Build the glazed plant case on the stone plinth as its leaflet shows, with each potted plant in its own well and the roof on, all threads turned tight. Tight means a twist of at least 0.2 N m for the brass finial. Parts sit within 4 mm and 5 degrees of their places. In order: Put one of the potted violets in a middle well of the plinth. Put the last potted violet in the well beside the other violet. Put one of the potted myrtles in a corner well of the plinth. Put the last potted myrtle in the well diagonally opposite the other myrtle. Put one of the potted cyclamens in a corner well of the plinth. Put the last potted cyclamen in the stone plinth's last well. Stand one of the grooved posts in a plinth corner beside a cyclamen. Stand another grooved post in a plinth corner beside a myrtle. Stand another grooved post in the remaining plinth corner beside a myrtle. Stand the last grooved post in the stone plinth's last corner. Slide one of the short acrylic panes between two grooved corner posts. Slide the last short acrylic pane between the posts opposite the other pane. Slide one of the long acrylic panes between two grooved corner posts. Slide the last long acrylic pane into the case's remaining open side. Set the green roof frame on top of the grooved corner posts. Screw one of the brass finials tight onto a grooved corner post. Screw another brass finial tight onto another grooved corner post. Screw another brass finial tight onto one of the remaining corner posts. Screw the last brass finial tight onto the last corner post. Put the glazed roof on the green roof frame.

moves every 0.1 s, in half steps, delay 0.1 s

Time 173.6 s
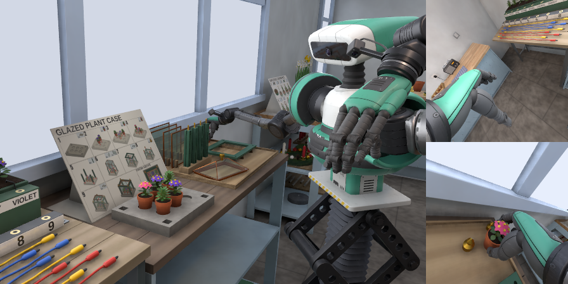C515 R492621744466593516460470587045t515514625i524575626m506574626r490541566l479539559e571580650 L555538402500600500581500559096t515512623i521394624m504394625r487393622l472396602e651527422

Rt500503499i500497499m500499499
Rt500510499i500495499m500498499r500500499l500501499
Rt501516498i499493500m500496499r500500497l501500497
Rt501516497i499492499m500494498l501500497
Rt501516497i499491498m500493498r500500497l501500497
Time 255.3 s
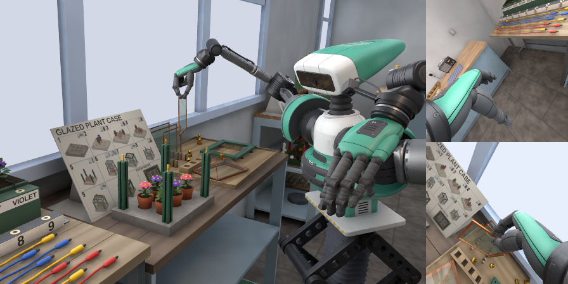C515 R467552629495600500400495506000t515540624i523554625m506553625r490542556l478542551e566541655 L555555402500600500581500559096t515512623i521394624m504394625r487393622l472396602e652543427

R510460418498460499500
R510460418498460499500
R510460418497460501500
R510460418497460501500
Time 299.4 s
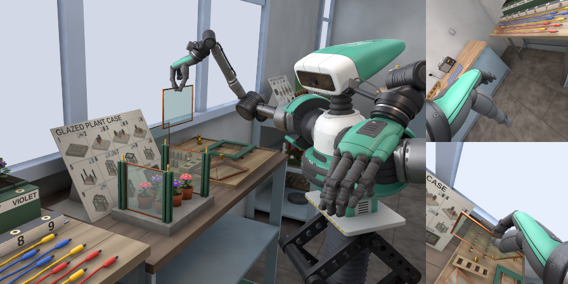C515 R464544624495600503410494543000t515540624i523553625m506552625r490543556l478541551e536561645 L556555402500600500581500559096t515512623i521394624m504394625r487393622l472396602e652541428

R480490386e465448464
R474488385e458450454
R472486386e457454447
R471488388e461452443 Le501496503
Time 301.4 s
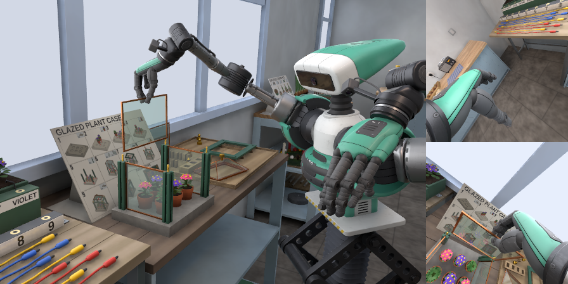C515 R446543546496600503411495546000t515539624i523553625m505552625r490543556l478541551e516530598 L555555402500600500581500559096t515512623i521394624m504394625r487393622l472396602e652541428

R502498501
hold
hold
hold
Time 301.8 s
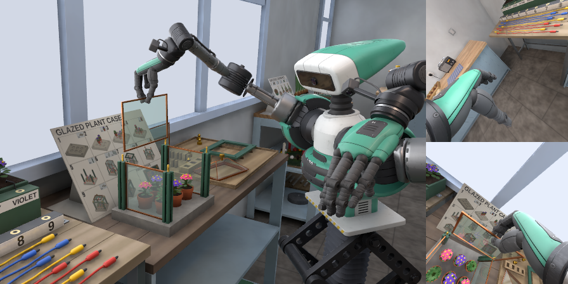C515 R446543546496600503411495546000t515539624i523553625m505552625r490543556l478541551e516530598 L555555402500600500581500559096t515512623i521394624m504394625r487393622l472396602e652541428

R502498501499496502500
R502500501498492504500
R502506501500488504500
R502512501500488504500
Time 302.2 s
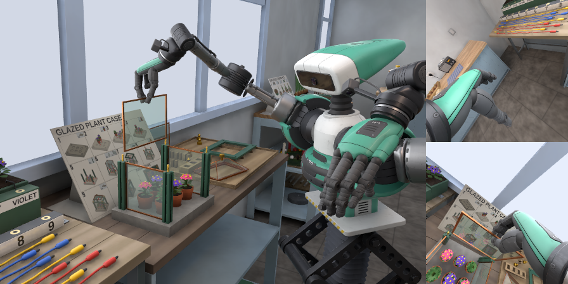C515 R446543546494600502410494543000t515539624i523553625m505552625r490543556l478541551e516530599 L555555402500600500581500559096t515512623i521394624m504394625r487393622l472396602e652541428

R500520500
R500522500499496502500
R500516500
hold
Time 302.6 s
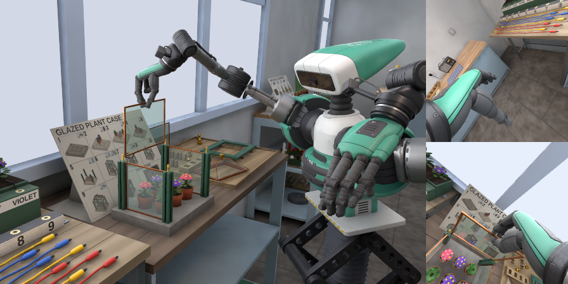C515 R446548546492600502408492538000t515539624i523553625m505552625r490543556l478541551e516533603 L555555402500600500581500559096t515512623i521394624m504394625r487393622l472396602e652541428

hold
hold
hold
R500502500
R500506500
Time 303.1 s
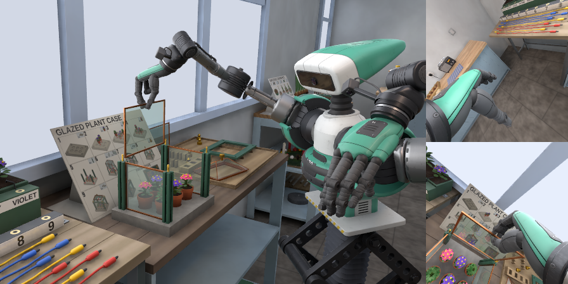C515 R446548546492600502408492538000t515539624i523553625m505552625r490543556l478541551e516533604 L555555402500600500581500559096t515512623i521394624m504394625r487393622l472396602e652541428

R498510499
R500510500e501498503
R500510500
R502510501
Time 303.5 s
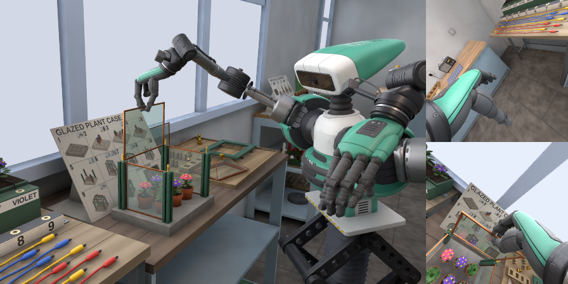C515 R446550546492600502408492538000t515539624i523553625m505552625r490543556l478541551e516534604 L555555402500600500581500559096t515512623i521394624m504394625r487393622l472396602e652541428

R502510501t499518493i498491496
hold
R500502500
hold
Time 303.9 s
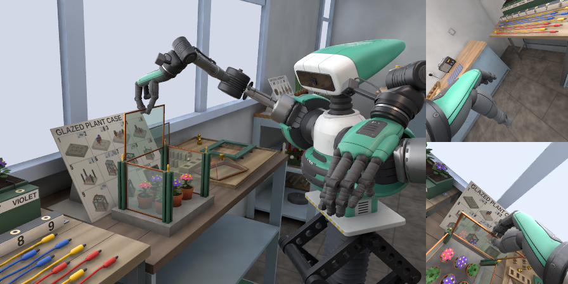C515 R446552546492600502408492538000t514539624i523553625m505552625r490543556l478541551e516534605 L555555402500600500581500559096t515512623i521394624m504394625r487393622l472396602e652541428

hold
hold
R500516500
R500536500
R500560500
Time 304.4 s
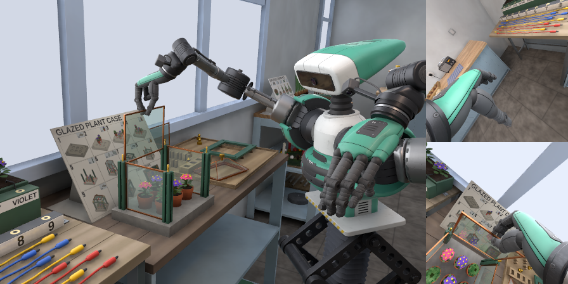C515 R446554546492600502408492538000t514539624i523553625m505552625r490543556l478541551e515535605 L556555402500600500581500559096t515512623i521394624m504394625r487393622l472396602e652541428

R500570500501502498500
R502576501e497528518
R502576501e496526516
R502576501e496526514
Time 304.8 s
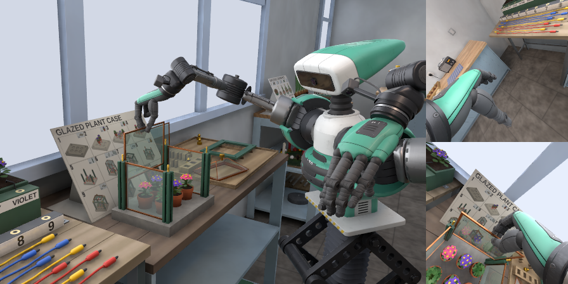C515 R446568546493600503408492539000t514539624i523553625m505552625r490543556l478541551e514540608 L555555402500600500581500559096t515512623i521394624m504394625r487393622l472396602e652541428

R500576500
R500566500
R500558500
R501540498
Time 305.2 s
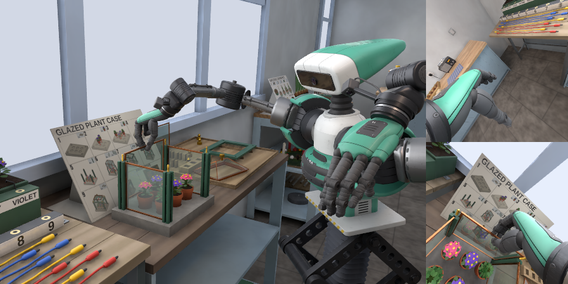C515 R446583546493600503408493539000t514539624i523553625m505552625r490543556l478541551e513546611 L555555402500600500581500559096t515512623i521394624m504394625r487393622l472396602e652541428

R502526501
R502510501
hold
hold
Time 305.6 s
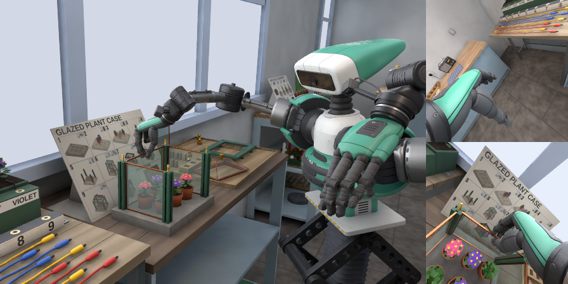C515 R446587546493600502408492539000t514539624i523553625m505552625r490543556l478541551e513549611 L556555402500600500581500559096t515512623i521394624m504394625r487393622l472396602e652541428

hold
Rt500509497i499496499m500495498
R500498500t501500500i500499500m500499500
Rt500499500i500501500m500501500
R500498500t500499500i500502500m500502500
Rt499499500i500502500m500502500
Rt500498500i500503500m500503500
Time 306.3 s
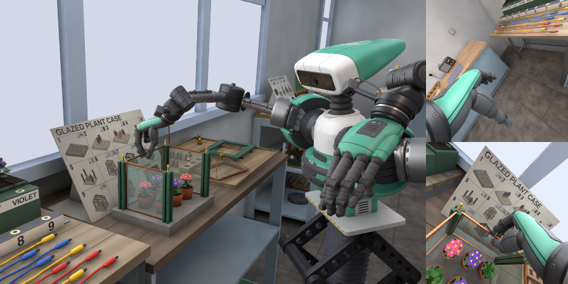C515 R446587546493600502408493539002t515537624i523555625m505554625r490543556l478541551e513549611 L555555402500600500581500559096t515512623i521394624m504394625r487393622l472396602e652541428

Rt500497500i500503500m500503500
Ri500503500m500505500r500499502l500499502
Rt500498500i500502500r500498506l501498505
R500488500i501502500m501503500r500499504l500499504
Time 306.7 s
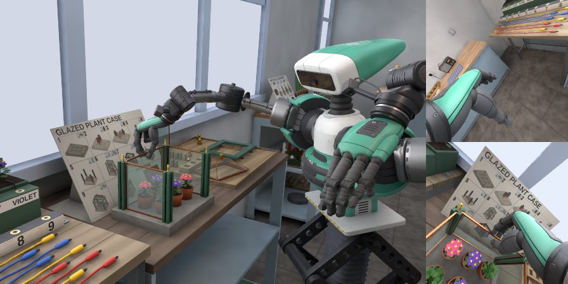C515 R446587546493600502408493539009t514534624i523558625m505558625r490543556l478541551e513549611 L555555402500600500581500559096t515512623i521394624m504394625r487393622l472396602e652541428

R500468500r500497504
R500450506r500498504l500500502
R500440515500502500500e507472503
R498446536
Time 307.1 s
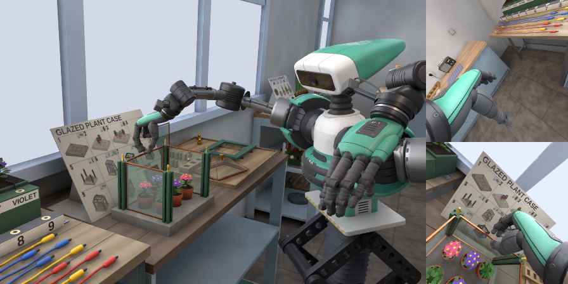C515 R446582546493600502408492539012t515533624i524560625m506561625r490539563l478540556e513547611 L555555402500600500581500559096t515512623i521394624m504394625r487393622l472396602e652541428

R497458559r500501502l501500502
R494472586
R491478605
R491478615l500500501e537504567
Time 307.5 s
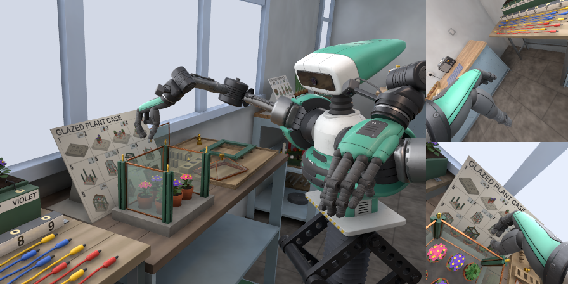C515 R445573557493600503408492539012t515533624i524560625m506561625r490540565l479540558e517544618 L555555402500600500581500559096t515512623i521394624m504394625r487393622l472396602e652541428

R493478616501502498500e540502564
R494478614e541502558
R492478614
R491478615
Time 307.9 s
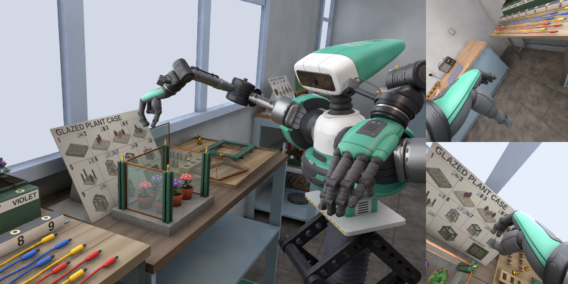C515 R443569580494600503409493540012t515533624i524560625m506561625r490540566l478540559e525545631 L555555402500600500581500559096t515512623i521394624m504394625r487393622l472396602e652541428

R493478616500502500500
R493482616
R493486616501502498500
R490494617
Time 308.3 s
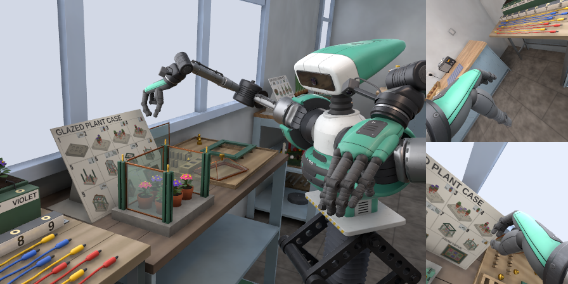C515 R442564603494600503409493541012t515533624i524560625m506561625r490540566l478540559e533548640 L555555402500600500581500559096t515512623i521394624m504394625r487393622l472396602e652541428

R491504615e532506526
R491518615500502500500
R492528614
R493540610
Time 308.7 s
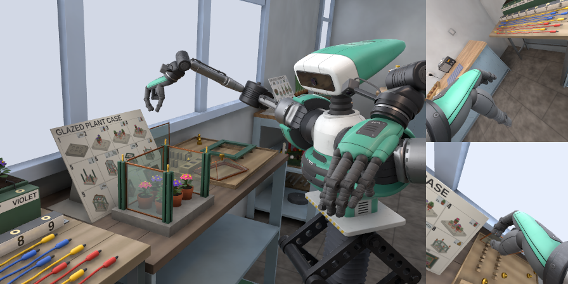C515 R440565626495600503409494541012t515533624i524560625m506561625r490540566l478540559e539550646 L555555402500600500581500559096t515512623i521394624m504394625r487393622l472396602e652541428

R495548606
R494554602500502500500
R493556599
R494552586
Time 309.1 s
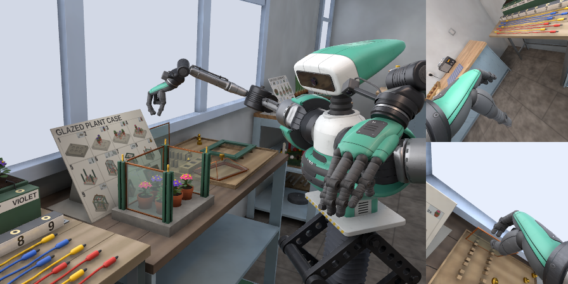C515 R439574648495600502409495542012t515533624i524560625m506561625r490540566l478540559e544554649 L556555402500600500581500559096t515512623i521394624m504394625r487393622l472396602e652541428

R495546569
R497540544
R498536521
R500528506
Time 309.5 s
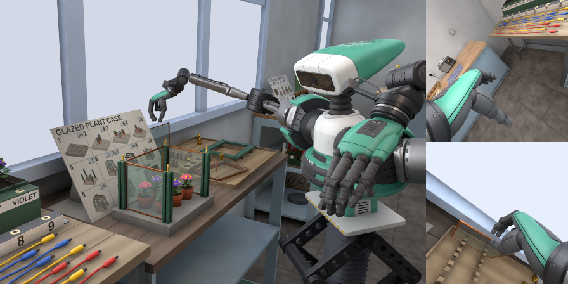C515 R437584662495600502410495543012t515533624i524560625m506561625r490540566l478540559e545557651 L555555402500600500581500559096t515512623i521394624m504394625r487393622l472396602e652541428

hold
hold
hold
hold
hold
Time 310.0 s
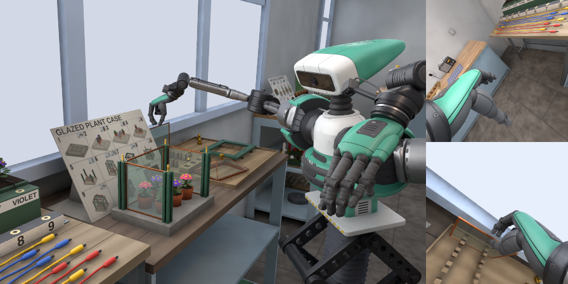C515 R437588663495600503410494543012t515533624i524560625m506561625r490540566l478540559e546558651 L555555402500600500581500559096t515512623i521394624m504394625r487393622l472396602e652541428

R500502500501500498500
R500508500
R497512501
R497512501
R497510501
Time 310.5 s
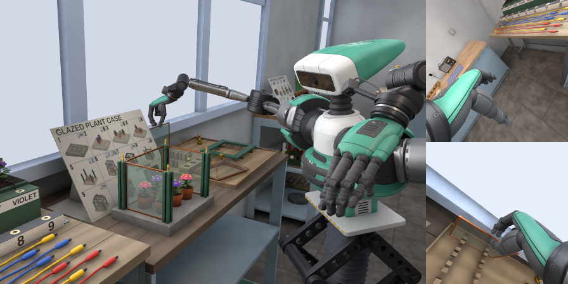C515 R437589663496600503410495543012t515533624i524560625m506561625r490540566l478540559e546558651 L555555402500600500581500559096t515512623i521394624m504394625r487393622l472396602e652541428

R499510502
R499512502
R502512501
R501512498
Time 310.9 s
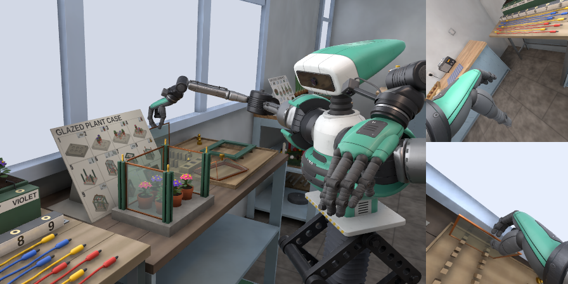C515 R437592664496600503410495543012t515533624i524560625m506561625r490540566l478540559e546558651 L555555402500600500581500559096t515512623i521394624m504394625r487393622l472396602e652541428

hold
R500502500
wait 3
Rt500505500i500496500m500495500
hold
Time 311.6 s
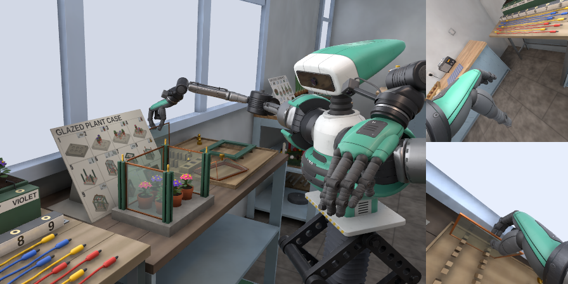C515 R437593663496600503410495543012t515534624i524560625m506561625r490540566l478540559e546559651 L555555402500600500581500559096t515512623i521394624m504394625r487393622l472396602e652541428

Ri500496500m500495500
Rt500504500i500496500m500495500
Rt500504500i500496500m500495500
Rt500499500i500495500m500500499
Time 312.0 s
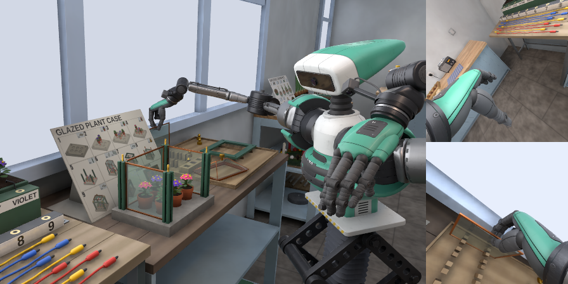C515 R437593663496600503410495543001t515538625i524555625m507554626r490540566l478540559e546559651 L555555402500600500581500559096t515512623i521394624m504394625r487393622l472396602e652541428

Rt501505498i499499499m500497498
Rt502514495i498496498m499494497r500500498l500500498
Rt503522492i498493497m499491496r500500497
Rt503522491i498491496m499490495r500500497l501500497
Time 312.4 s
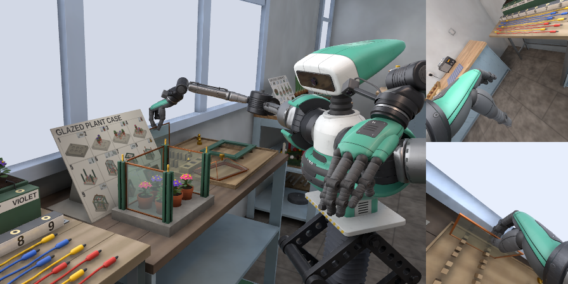C515 R437593663496600503410495543000t515539624i524554625m506554625r490540565l478540558e546559651 L555555402500600500581500559096t515512623i521394624m504394625r487393622l472396602e652541428

Rm499489495r500500497
Rt502520492r500500497l501501498
Rr500500497l500501498
Rr500500497l500500498
